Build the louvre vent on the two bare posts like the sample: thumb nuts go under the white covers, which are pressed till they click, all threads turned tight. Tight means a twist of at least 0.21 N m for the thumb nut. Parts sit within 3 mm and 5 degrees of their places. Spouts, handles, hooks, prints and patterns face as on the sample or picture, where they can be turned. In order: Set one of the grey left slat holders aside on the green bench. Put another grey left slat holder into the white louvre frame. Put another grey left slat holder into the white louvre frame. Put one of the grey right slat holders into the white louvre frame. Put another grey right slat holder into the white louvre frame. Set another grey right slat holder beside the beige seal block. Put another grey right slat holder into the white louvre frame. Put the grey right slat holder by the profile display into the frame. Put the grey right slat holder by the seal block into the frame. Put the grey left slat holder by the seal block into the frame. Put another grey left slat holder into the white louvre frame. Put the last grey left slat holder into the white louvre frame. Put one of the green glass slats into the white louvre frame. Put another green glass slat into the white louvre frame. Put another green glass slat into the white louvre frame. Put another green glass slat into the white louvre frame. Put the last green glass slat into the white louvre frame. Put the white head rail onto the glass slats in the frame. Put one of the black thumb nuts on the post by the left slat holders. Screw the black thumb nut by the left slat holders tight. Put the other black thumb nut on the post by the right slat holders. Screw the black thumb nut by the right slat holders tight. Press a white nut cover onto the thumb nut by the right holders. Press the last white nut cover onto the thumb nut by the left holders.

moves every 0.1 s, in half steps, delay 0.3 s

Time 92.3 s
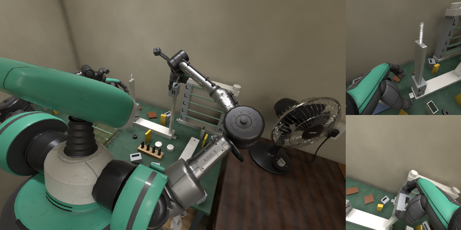C538 R507598435481595523549489587044t514517624i523575626m506576625r490543556l478542551e549572330 L435639459543588481459500409065t515494624i524414626m507413625r490460566l479461559e343623394

R498592501e515526502
R498598501e513524502
R497596499e513528507
R497606497t505541488i499481495e510530512
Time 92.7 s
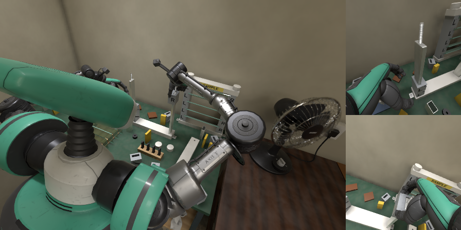C538 R507612435481595523549489586044t514516624i523575626m506576625r490543556l478542551e551576331 L436639459543588481459500409065t515494624i524414626m507413625r490460566l479461559e343623394

R494642495e512542517
R502504508504500501500 L502502506
hold
hold
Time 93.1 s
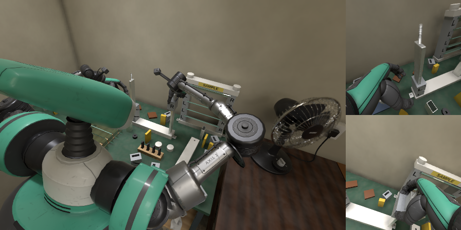C538 R508619435480595523548490587044t515514624i523573625m506574625r490543556l478542551e553578331 L435639459543588481459500409065t515494624i524414626m507413625r490460566l479461559e343623394

R501506504504502499500
L501500502
R501504504
R501502502
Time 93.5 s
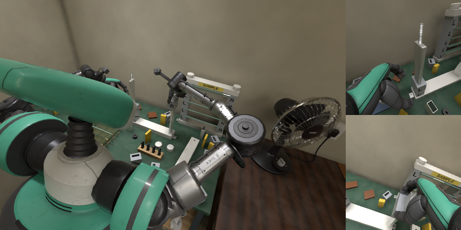C538 R508619436480595524548488587044t515514624i524572625m506573625r490543556l478542551e553579331 L435639459543588481459500409065t515494624i524414626m507413625r490460566l479461559e343623394

R501500502
L499500498t500499500i500501500m500502500
L493500469498500494500t500493500i500507500m500507500
L484502434493500485500t500488500i500512500m500512500
Rt503542487i498483495m500483494 L498502411490500480500t500489500i500512500m500512500
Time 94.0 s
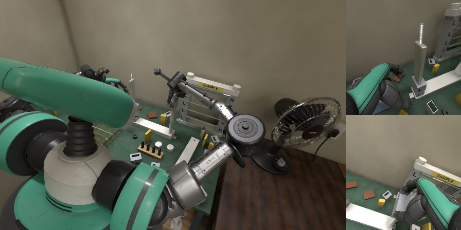C538 R508619436480595524549489587044t515514624i524572625m506573625r490543556l478542551e553579331 L435639459543588481459500409065t515494624i524414626m507413625r490460566l479461559e343623394

R501500502 L528498406488500474500t500490500i499512500m500512500
L561496420488500474500t500490500i499513500m500512500
L585496443489500476500t500490500i500506500m500508500
L600496457490500480500t500490500i500506500m500506500
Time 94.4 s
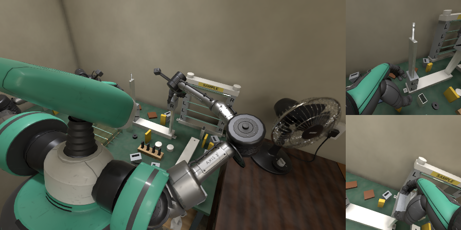C538 R508619436480595524549488587044t515514624i523572625m506573625r490543556l478542551e553579331 L434638447551583478459501409044t515484625i524424626m507424625r490460566l479461559e334617384

L604494464490500480500t500495499i500505499m499504499e552560553
L606494465492500480500t499500500i500502500m500502500
L605494468492500481500t500497499i500502499m500502499
L604496472492500481500t501486496i499507498m500506498r500500498l500500498
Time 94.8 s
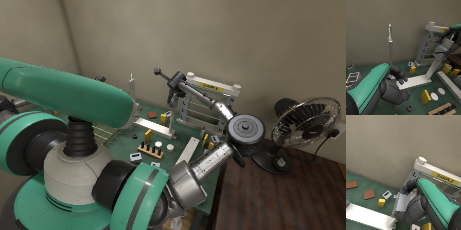C538 R508619436480595524549489587044t515514624i523572625m507573625r490543556l478542551e553579331 L451637433564572472459500409022t515472625i524435626m507435626r490460566l479461559e336620386

L603496481492498480500t500499500i500501500m500501500r499500500l501500500
L590496512492498480500t500494498i500503499m500503499r500500499l500500499
L573498547492498480500t499506502i501496501m500496501r500500501l500500501
L556502566492498481500m500497501e556520520
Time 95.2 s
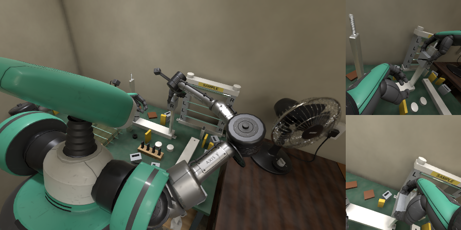C538 R508619436480595524549489587044t515514624i523572625m507573625r490543556l478542551e553578331 L474635426573560468459500409012t516466623i523440625m506439624r490460566l479461559e350633397

L546508568493500485500
L541512546497498490500
L542520514
L542522493
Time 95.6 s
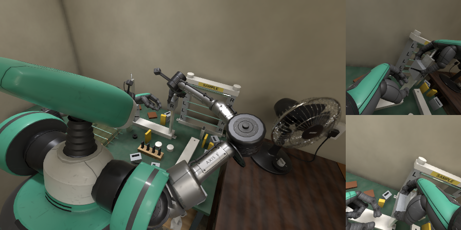C538 R508619436480595524549488587044t515514624i523572625m507573625r490543556l478542551e553578331 L492634433581546465460500408013t515466624i524439625m506439625r490460566l478461559e366641403

L538522488
L524514490500500500500
L510506497
hold
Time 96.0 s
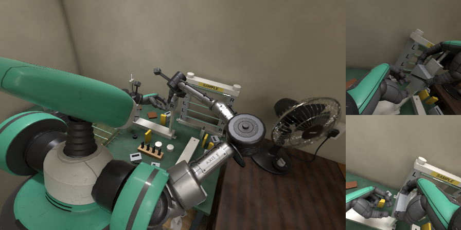C538 R508619436480595524549488587044t515514624i523572625m507573625r490543556l478542551e553578331 L501638437583542464460501408015t515468624i524438625m506438625r490460566l478461559e375645405

hold
hold
hold
hold
